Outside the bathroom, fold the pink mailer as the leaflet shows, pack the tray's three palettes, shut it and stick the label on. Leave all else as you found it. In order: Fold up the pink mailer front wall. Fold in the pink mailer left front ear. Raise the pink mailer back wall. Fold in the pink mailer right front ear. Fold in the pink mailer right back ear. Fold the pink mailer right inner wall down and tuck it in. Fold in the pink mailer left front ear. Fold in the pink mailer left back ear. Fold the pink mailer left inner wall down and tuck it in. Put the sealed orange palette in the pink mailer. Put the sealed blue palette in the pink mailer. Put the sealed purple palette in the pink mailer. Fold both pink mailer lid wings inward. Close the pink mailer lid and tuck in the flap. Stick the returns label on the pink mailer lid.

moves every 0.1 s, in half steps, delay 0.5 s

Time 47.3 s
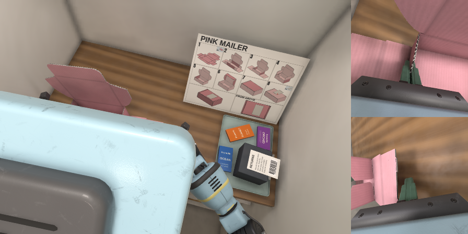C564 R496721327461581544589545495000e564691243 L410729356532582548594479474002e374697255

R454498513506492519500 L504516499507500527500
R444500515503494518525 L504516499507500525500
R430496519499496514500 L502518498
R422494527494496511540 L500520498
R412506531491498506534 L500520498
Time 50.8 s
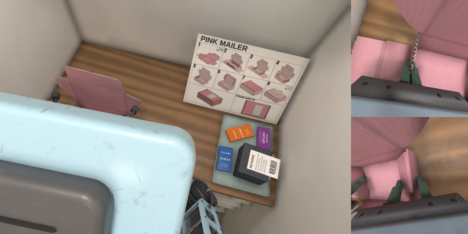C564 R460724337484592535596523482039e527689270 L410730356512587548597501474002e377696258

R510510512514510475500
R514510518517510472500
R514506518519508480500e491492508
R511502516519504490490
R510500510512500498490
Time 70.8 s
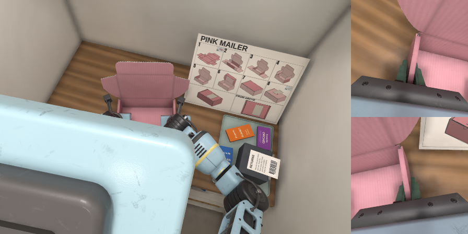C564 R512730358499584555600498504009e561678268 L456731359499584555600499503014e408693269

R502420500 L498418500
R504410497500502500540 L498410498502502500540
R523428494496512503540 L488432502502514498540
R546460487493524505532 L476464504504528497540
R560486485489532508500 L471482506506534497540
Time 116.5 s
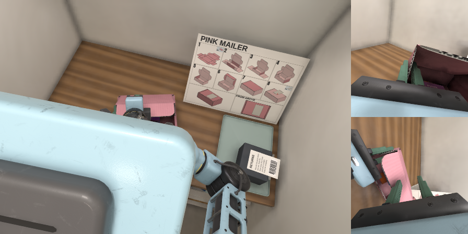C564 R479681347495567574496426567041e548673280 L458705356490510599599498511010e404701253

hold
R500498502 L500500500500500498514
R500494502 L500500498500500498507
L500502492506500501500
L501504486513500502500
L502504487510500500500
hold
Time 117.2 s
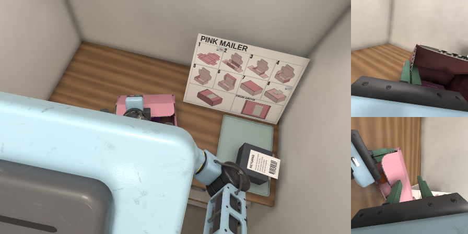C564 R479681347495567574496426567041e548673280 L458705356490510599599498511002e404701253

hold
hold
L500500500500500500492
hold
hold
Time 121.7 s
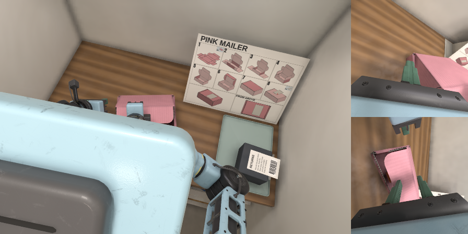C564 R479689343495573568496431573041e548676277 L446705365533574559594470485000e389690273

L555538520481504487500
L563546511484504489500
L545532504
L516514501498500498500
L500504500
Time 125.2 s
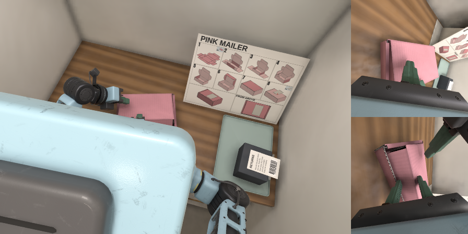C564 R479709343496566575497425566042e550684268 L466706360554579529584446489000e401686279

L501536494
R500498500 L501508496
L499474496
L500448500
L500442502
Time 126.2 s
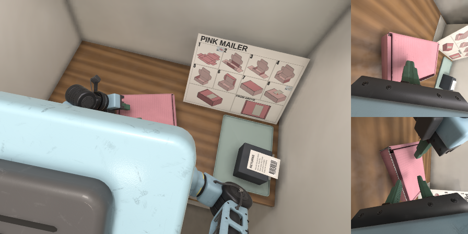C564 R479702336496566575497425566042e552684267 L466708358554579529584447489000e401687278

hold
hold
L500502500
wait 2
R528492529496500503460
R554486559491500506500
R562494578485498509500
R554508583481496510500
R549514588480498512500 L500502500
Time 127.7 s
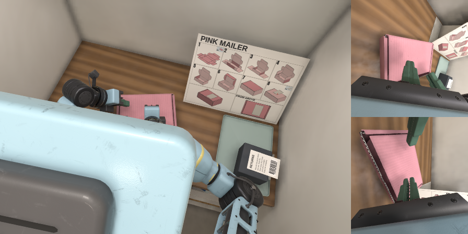C564 R490701351491573568499431573000e558677271 L466703358554579529584447489000e401686279

R511554569489498506500
R492572552
R488560521
R495532493502502498500
R511514463502514498500
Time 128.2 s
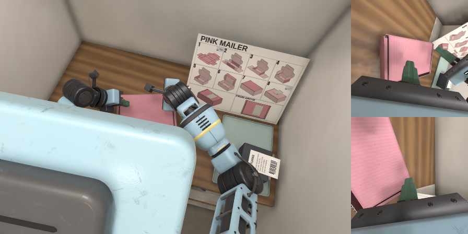C564 R504706377480584551505448586000e552666283 L466703358554579529584447489000e401686279

R523508441500526500500
R527506430500534500500
R522506431500536500500
R516506432498534498500
R512506435498532498500
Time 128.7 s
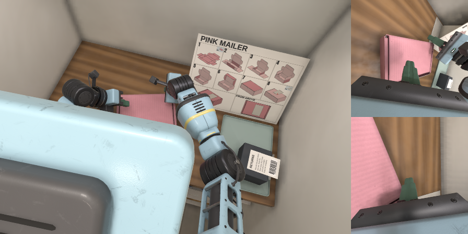C564 R503718385479585549506451587000e543667286 L466703358554579529584447489000e401686279

R508506458498522500500
R503502483
R504490501
R505474505500500498520e510484510
R504452491e519480505
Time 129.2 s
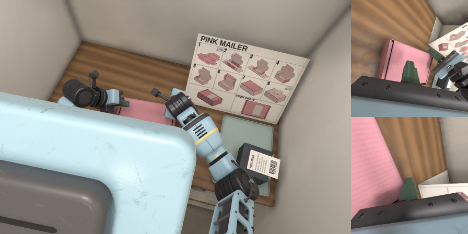C564 R509718368493584553530451582000e555675275 L466703358554579529584447489000e401686279

R503440471
R506438456
R508448448
R511452441
R512456443
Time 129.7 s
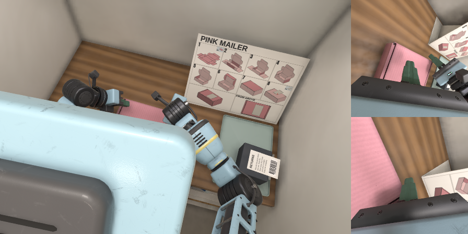C564 R511715363499585553537451579012e559675273 L466703358554579529584447489000e401686279

R507474464
R502494487
hold
hold
hold
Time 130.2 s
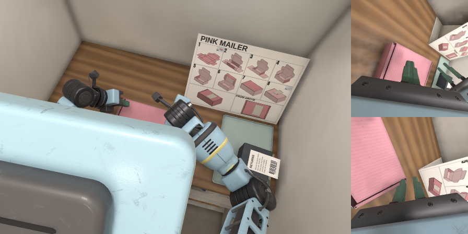C564 R512701352499585553537451579020e566673269 L466703358554579529584447489000e401685279

R498500498500500502500
R491500498500502508500
R483502497501504514500
R475504497500504520500
R468504494499506527500e489526484
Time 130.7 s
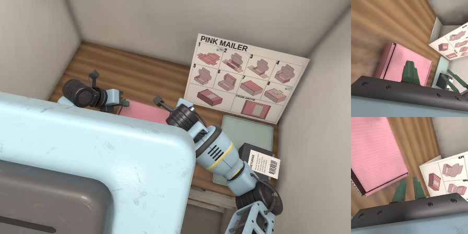C564 R513698347499585553537451579020e568672267 L466703358554579529584447489000e401685279

R464502491500510535500e483536477
R457502490500514541500e482540471
R460498491499516547500e481540465
R462494491498520553500e478542457
R468492490497524558500e476544450
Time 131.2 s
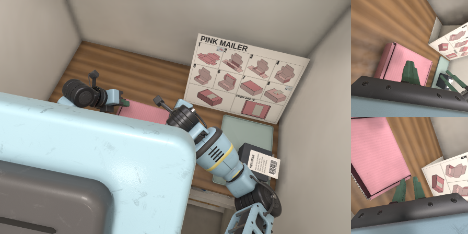C564 R509698346490584553545456578020e567676265 L466703358554579529584447489000e401685279

R475488488497528560500e473546444
R490486490496532564500e472548436
R504484491492536567500e470546428
R523484492493540569500e469542422
R543486490493544569500e468538415
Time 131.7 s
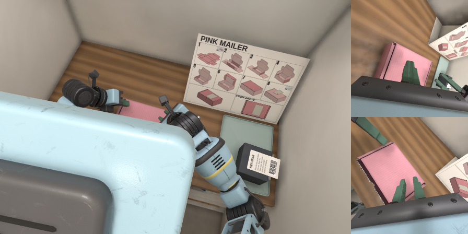C564 R499698344464575555570483569020e561687255 L466703358554579529584447489000e401685279

R563496486491548569500
R582496482492550567500
R601502475494552564500
R615510464495554560500e465512399
R628514454496556556500e467504398
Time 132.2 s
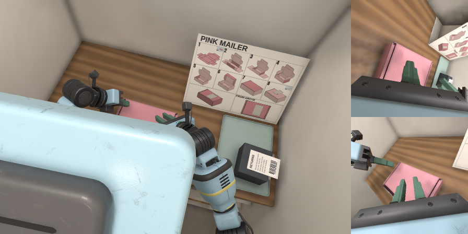C564 R499694342446553566584529546020e555696240 L466703358554579529584447489000e401685279

R636518442497556551500e465498401
R637520429499556547500e463490403
R639520417500554541500e464484407
R634512410502552534500e463480413
R626512403504548530500e466476419
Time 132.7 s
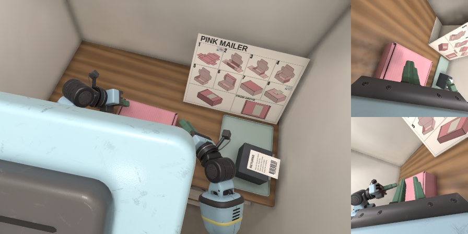C564 R523694335458527586562578506020e546703215 L466703358554579529584447489000e401686279

R616506401504544524500e472472426
R604500403505542517500e476470435
R590498408505538513500e473472444
R576494417504532511500e477474453
R564490427505526507500e479478463
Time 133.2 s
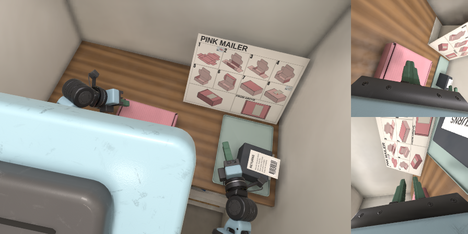C564 R559698315496518598521596483020e537700189 L466703358554579529584447489000e401685279

R550490440505520505500e483482473
R536492455503516504500e486486478
R523492471502510502500e490488488
R510498486e495496495
R503500495500502500500e498498498
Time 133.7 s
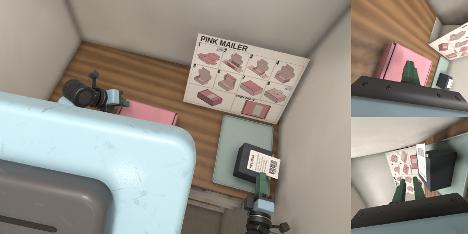C564 R586698290528516595498599484020e531692172 L466703358554579529584447489000e401686279

hold
hold
hold
hold
R500498500
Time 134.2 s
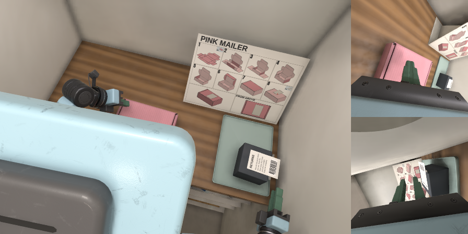C564 R595696279539514591494599487020e528688167 L466703358554579529584447489000e401685279

R500496500
hold
hold
hold
R511530516502506500500
R524558530502512500500
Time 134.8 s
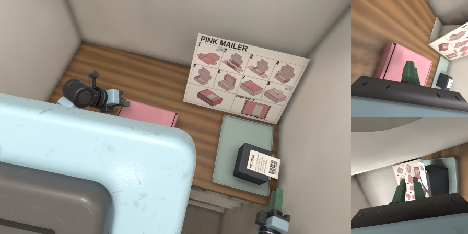C564 R595696279539515591494599487020e528688167 L466703358554579529584447489000e401685279

R529570535502514500500
R529566535502514498500
R527546538
R524520542500504500494
R525508544
R522508543
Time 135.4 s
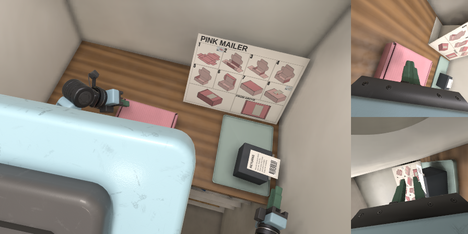C564 R597702282543514589493599488020e527692171 L466703358554579529584447489000e401685279

R515504526
hold
R502500498
hold
hold
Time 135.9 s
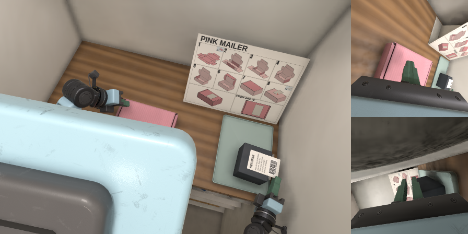C564 R604712293549512586493599490014e530699185 L466703358554579529584447489000e401685279

hold
hold
R500502500
hold
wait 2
R500500500500500500497 L495498454499512506500
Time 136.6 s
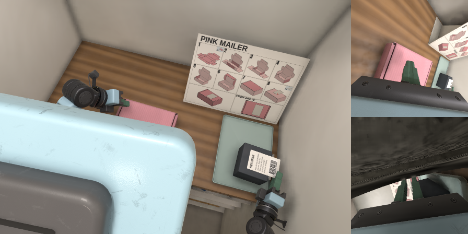C564 R606712296549513586493599489014e531700189 L466703358554579529584447489000e401685279

R500500500500500500508 L491496408501522514500
R500500498500500500497 L487498388501526518500
R500496498 L488502394501526518500
R500484500500500500497 L493504432500518512500
R497466505
R479438518500498500500 L500502498
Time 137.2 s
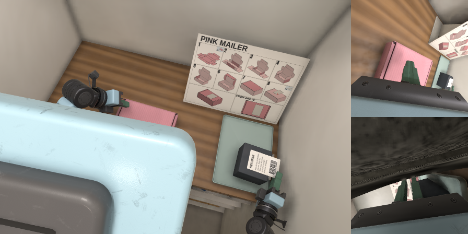C564 R606713296549513586493599489011e531700189 L466703355553580527584448487000e400686278

R460422534500494500500
R434444547500482500500
R415476555500470500500
R407494556498462500500
R408500554498460500500
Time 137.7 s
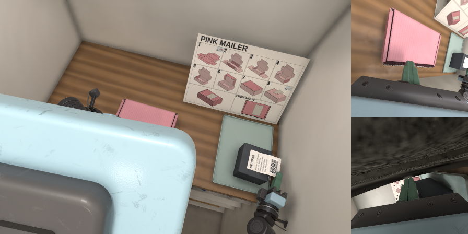C564 R606708296549513586493599489000e526702193 L464703335547586519586459471000e394691271

R408502554500460498500
R410502552500460498500
R412502549500460500500
R413502547498460500500
R413502547498460500500e556496528
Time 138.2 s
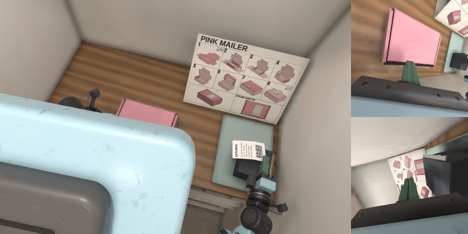C564 R586698310528514595496599487000e528703195 L464703334547586519586459471000e394691271

R413502547500458498500e552496537
R415502547500458498500e549496546
R417498544500460500500
R416504542498460500500
R416500542498460500500
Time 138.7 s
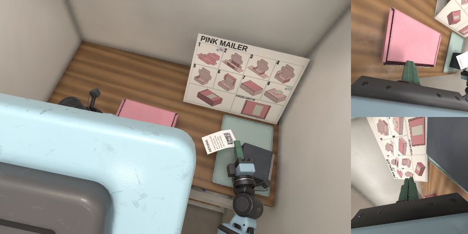C564 R562698323492514599502599486000e543701198 L464703335548586519586459471000e394691272

R417500544498460498500
R414502543498460498500
R414500543500462500500
R414500543500462500500
R412500543498460498500
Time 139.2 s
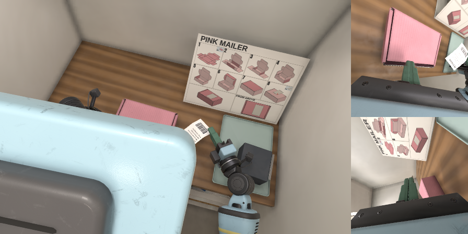C564 R541698334460515590507599487000e552700209 L464703335547586519586459471000e394692272

R412502543498460498500
R413502545498460500500
R416500542498464500500
R448498526500478498500
R481500508500492498500
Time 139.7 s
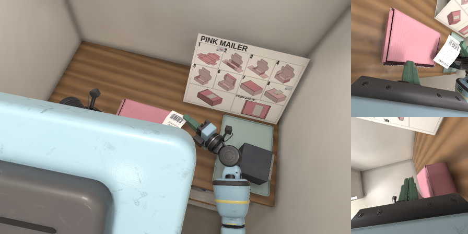C564 R516699347428516568512599490000e553698236 L464703335547586519586459471000e394691272

hold
hold
hold
hold
R500500502
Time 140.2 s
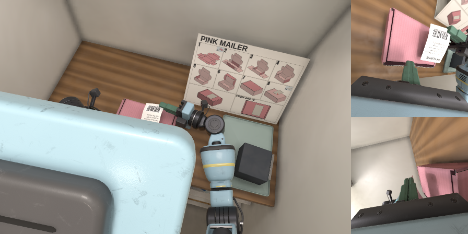C564 R497699356412517544515599493000e548693255 L464703335548586519586459471000e394691272

R502502502
hold
hold
hold
R496528503500498500500 L526506532
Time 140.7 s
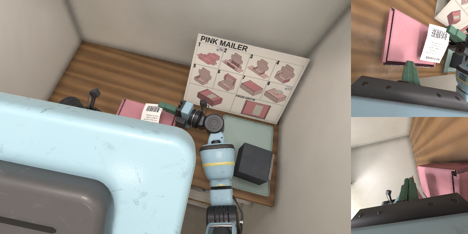C564 R497699356412517544516599493000e548693255 L464703335548586519586458471000e394691272

R495556505 L555512563
R497564505500498500500 L569514576
R500550502 L567512577
R500528500 L567512575
L562514570
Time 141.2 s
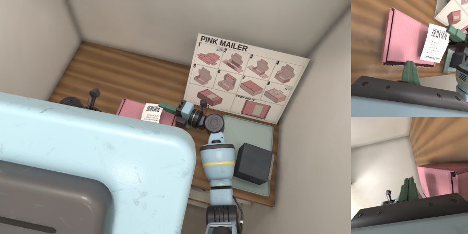C564 R497699356412517544516599493000e547693256 L464703335548586519586459471000e396690273

R500502500 L539528546
L515542517
L502544502
R498498498500500500509 L500534498
R500496500 L498520500
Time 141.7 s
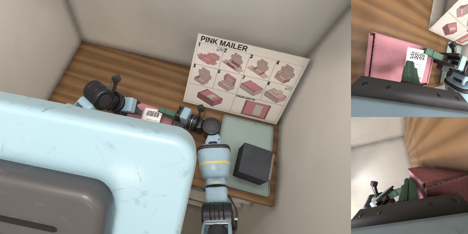C564 R496711357411517543516599494000e544694257 L482707355548586518586458471000e413677286

R506496499 L498520500
R521492492
R539488482
R551486478
R547486481
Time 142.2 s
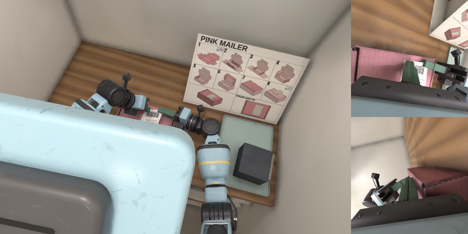C564 R496711357411517543516599494008e544693257 L485715359548585519586458471000e415676285

R538488487
R527492491
R513496495
R504498499
hold
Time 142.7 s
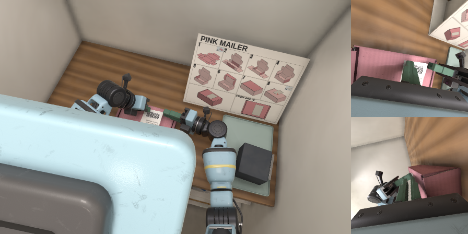C564 R504709353411517543516599493008e550694252 L485715359549585519586458471000e415677285

hold
hold
hold
R501498504
hold
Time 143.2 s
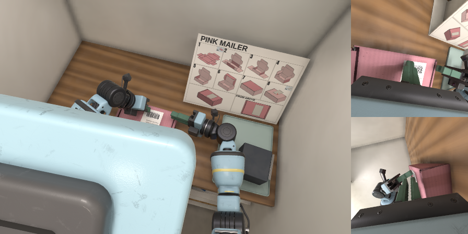C564 R509708351411517543516599494008e552694251 L485715359549585519586458471000e415677285

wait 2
R517468493500500500540 L496502499
R532440486500500500540 L502486498
R526452489500500500539 L530482488
L561488478
L550514483
L519532494
L500526498500500498500
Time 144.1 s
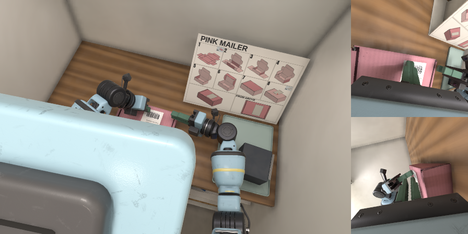C564 R511703350411517543516599494018e555693249 L485714359548586519586458471000e415677286

L498512498
L498500498
L495488495
L486484480
L478490468
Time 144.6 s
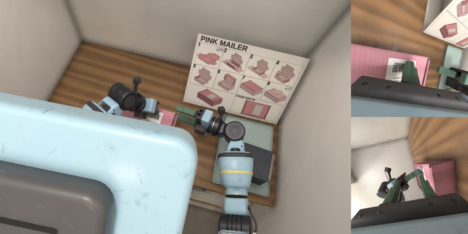C564 R514699349411517543516599494050e556693249 L494715356548586519586459471000e421675285

L481516473
L492532489
L502526500
L502512500
L502500500e495496507
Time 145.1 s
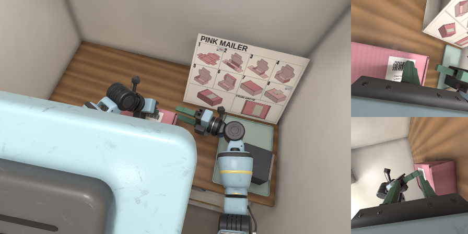C564 R514699349411517543516599494050e556693249 L492712353548585519586458471000e418679282

L501488496e493496507
L496484478e489510494
L489490465e484524481
L491514471
R500500500 L498530490
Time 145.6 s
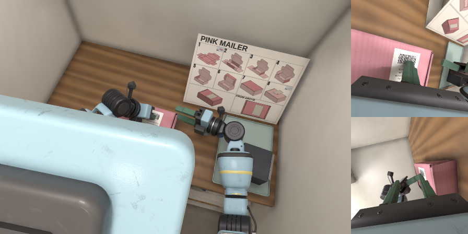C564 R513699349411517543516599494050e556693249 L490715351548585519586458471000e416680281

L500526500
L500512500
L498500500
L497486496
L494482479
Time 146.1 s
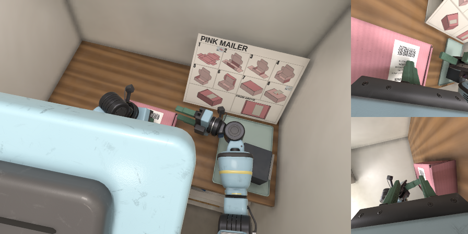C564 R513699349411517543516599494050e556693249 L489714346548585519586458471000e413684279

L489490465
L491516471
L498530488
L502524500
L500512502
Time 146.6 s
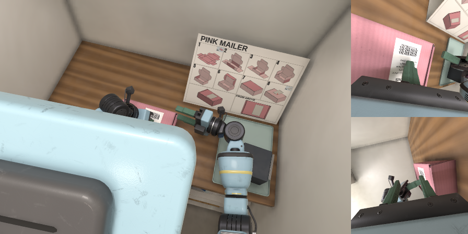C564 R513699349411517543516599493050e556693249 L489714345548586519586458471000e413684278

L500498500
L500486498
L494482481
L489488465
L491514471
